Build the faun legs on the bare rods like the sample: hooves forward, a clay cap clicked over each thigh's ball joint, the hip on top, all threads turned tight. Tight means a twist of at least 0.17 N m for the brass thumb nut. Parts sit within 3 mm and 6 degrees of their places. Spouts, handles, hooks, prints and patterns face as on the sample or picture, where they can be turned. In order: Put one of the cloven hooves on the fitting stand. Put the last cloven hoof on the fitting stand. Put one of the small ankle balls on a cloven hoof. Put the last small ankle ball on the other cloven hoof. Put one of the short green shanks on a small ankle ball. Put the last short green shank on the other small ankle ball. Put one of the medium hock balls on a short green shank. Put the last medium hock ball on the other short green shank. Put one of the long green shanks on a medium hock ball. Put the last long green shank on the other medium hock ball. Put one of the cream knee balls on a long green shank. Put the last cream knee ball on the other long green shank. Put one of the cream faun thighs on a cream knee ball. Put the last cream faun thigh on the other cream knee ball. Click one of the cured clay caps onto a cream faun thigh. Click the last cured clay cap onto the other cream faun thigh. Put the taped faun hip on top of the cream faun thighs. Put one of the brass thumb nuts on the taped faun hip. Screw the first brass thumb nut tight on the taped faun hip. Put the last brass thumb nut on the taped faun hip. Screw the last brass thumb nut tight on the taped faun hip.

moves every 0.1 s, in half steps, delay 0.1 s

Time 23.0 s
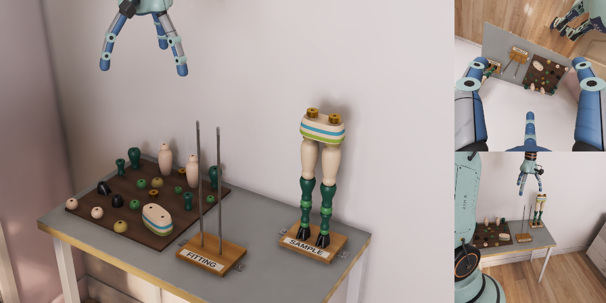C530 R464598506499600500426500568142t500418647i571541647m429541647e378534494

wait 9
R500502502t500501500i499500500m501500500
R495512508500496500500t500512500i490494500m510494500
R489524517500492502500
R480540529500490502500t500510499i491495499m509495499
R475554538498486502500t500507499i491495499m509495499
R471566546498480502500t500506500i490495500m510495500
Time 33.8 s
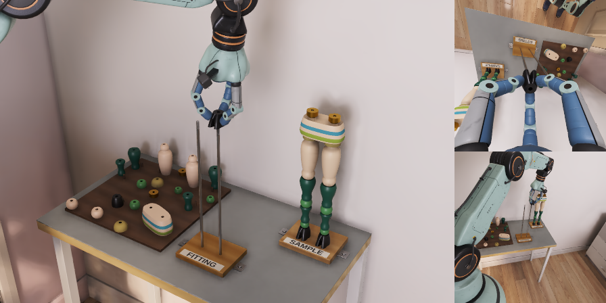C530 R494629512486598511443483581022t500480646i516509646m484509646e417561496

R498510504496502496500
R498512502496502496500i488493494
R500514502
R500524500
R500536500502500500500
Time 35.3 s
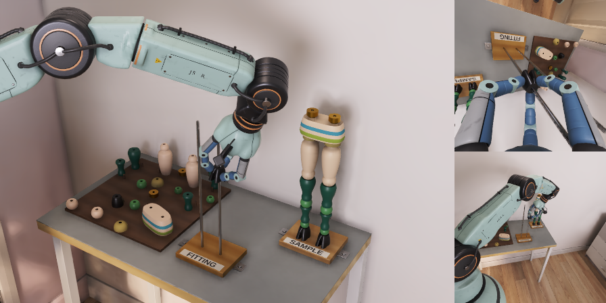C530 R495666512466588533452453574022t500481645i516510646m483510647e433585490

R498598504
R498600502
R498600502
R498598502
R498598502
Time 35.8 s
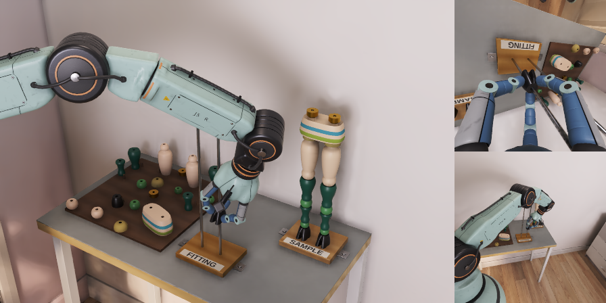C530 R494692512467589532451454575022t500481645i516510646m484509646e437599490

R498594502
R498574502
R498554504
R496536504
R498524502
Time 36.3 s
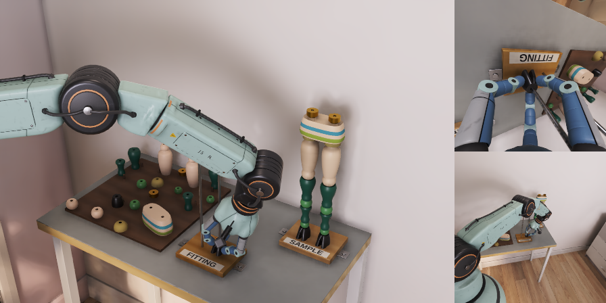C530 R494709512467589532451455575022t500481645i516510646m484509646e439611490

hold
hold
hold
Rt500507498i491493495m510494495
Rt500502499i497497498m504498498
Rt500499500i501501500m499500500
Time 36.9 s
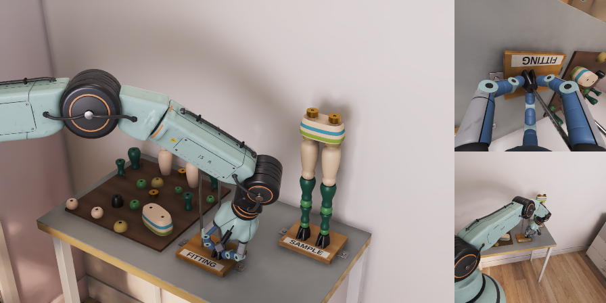C530 R494711512467589532451455575022t500480645i516510646m483509647e440612490

Rt500497500i503502500m497501500
Rt500496500i504503500m496502500
R498500502m497502500
Ri502501500
Rt500499500
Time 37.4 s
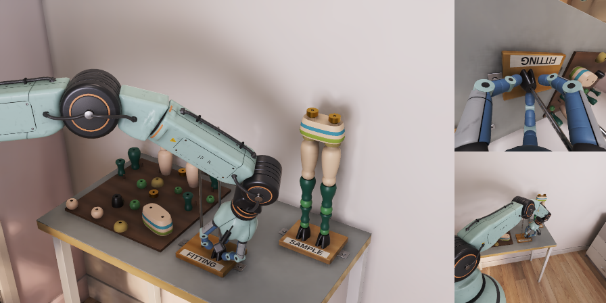C530 R494711512467589532451454575032t500475645i520512646m479512647e440612490

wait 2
R504488496
R509478487t500501500i502501500m498501500
R520474463t500500501
R528474442500496498500t500499501m498501500
R498462436500488494500i501500500m499501500
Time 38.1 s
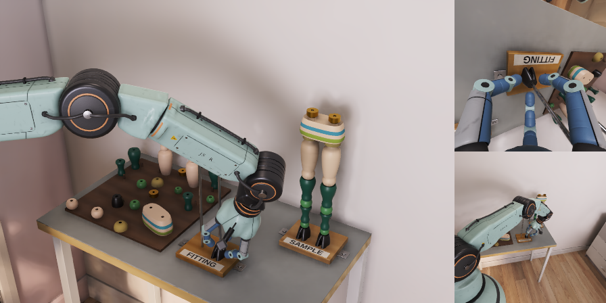C530 R497707507467589532451455574035t500475646i522513646m478512647e440613486

R458450441501478490500
R426446465501472486500t500499500
R412452492501468486500
R409460518499468488500
R409466538499468488500
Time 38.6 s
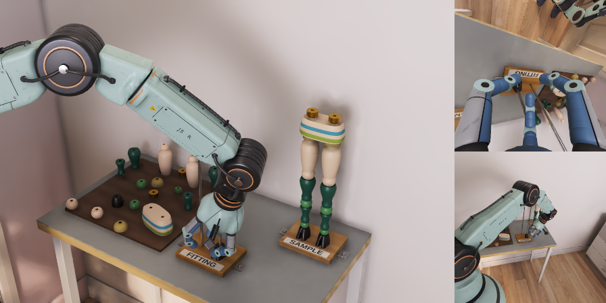C530 R482694497470592526431460560036t500474646i523513646m477513647e431580487

R412472554499470490500
R416478563499472492500
R419484571499472492500
R425490575499472492500
R429498581499472492500
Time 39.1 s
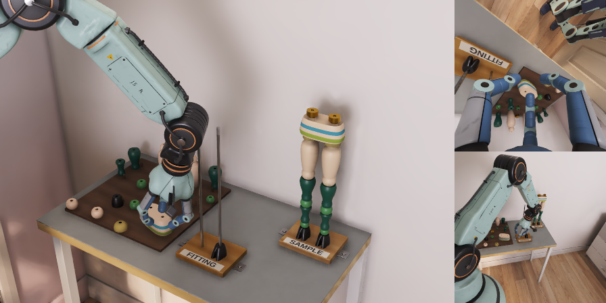C530 R459688514474595517413469538036t500474646i523513646m477513647e417562500

R436504584501472492500
R442510588500472494500
R446516591498472494500
R452524593498472494500
R460528594498472494500
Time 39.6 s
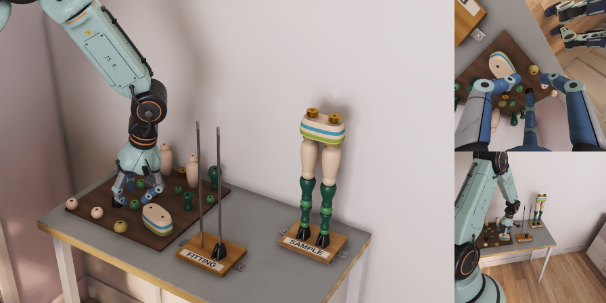C530 R442691537478597509404477514036t500474646i523513646m477513647e408560516

R462534594498472494500
R464538590498474496500
R465542580498474496500
R466544564498476496500
R473536540500484496500
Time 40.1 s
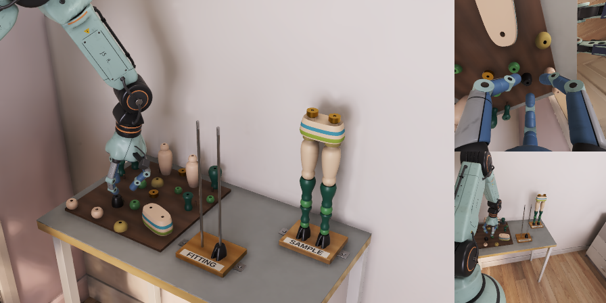C530 R432701561481598501402481489036t500474646i523513646m477513647e405569533

R483524521500492498500
R491512507500496500500
hold
R502500500502500500500
hold
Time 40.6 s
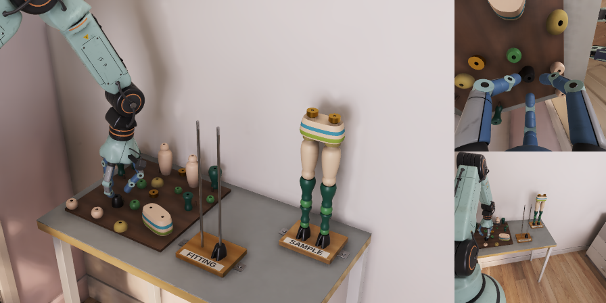C530 R429706565482598499403482482036t500474646i523513646m477513647e405571536

hold
R500506500
R498516498
R498526498
R500530500
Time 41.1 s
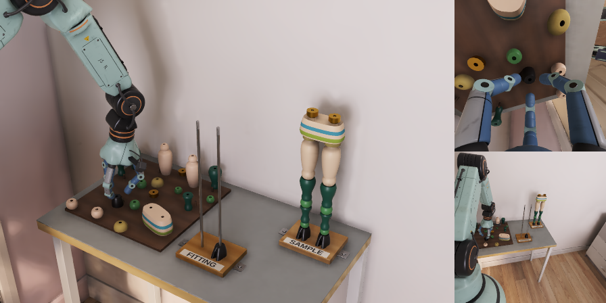C530 R429708565482598500403482482036t500474646i523513646m477513647e406573536

R500526500
R500518500
hold
hold
Rt500504500i496498500m505498500
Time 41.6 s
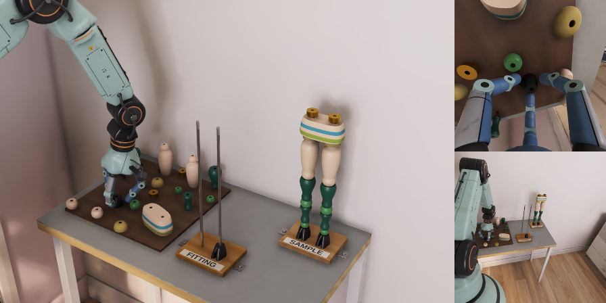C530 R429713565482598500403482482036t500474646i523513646m477513647e407576538

hold
Rt500504500i496498500m505497500
Rt500504500i496497500m505497500
Rt500504500i496497500m505497500
Rt500505500i496497500m502498500
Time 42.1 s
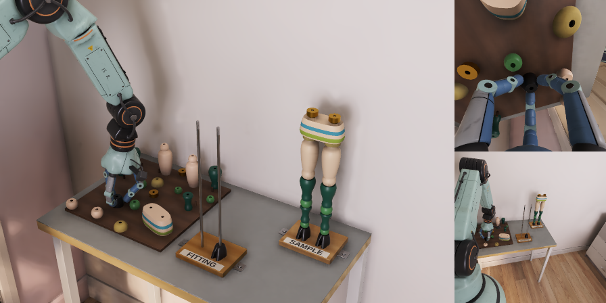C530 R429713565482598500403482482025t500479647i518510647m483510647e407576538

Rt500503498i495497497m505497497
R500502500t500507497i490495495m511494494
Rt500510495i486492492m515491491
Ri487493493m514492492
Rm513492493
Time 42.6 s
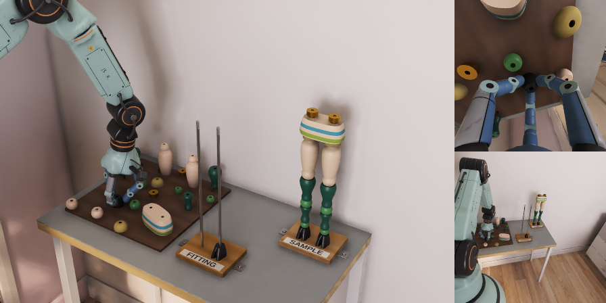C530 R429713565482598500403482482022t500480646i516510646m484509646e407576538

hold
hold
R500488500
R500472498498502500500
R506456494496512498500
R513446491496524498500
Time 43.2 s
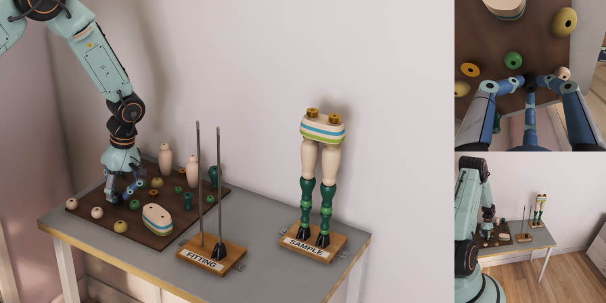C530 R429709565482598499403482484021t500480646i516510646m484509646e405572536

R515450487494532498500
R517460485492534497500
R517466487494534498500
R517468487494536496500
R517468485494536496500
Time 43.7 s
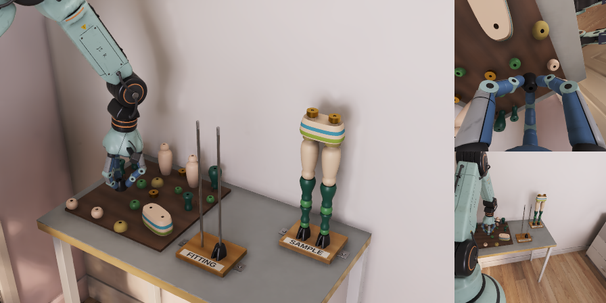C530 R434697561485599499402485516021t500480646i516510646m484509646e403564530

R517468485494536496500
R517468485494536498500
R517468487494536498500
R519468487494536496500
R519466485494536496500i489492494m513493494
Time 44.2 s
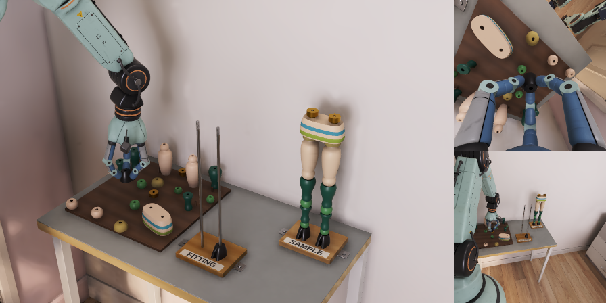C530 R438688557488599498413491549021t500480646i516510646m484509646e400558526

R517466485494536496500
R517468485496536496500
R517468485496536496500
R517468485496536496500
R517468487496536496500
